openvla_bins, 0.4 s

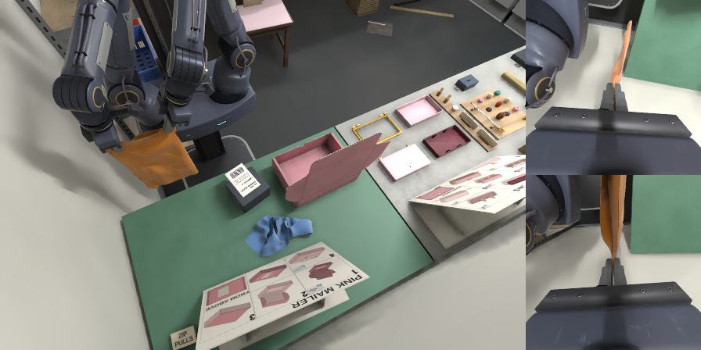R -412 -80 757, -14 39 91, 44 85 -29, 2. L -275 -138 778, -45 49 75, 44 85 -29, 2. Base. Camera 1754, -3 -45 -89

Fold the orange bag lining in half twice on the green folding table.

128 128 128 128 128 128 1 128 128 128 128 128 128 0 128 128 128
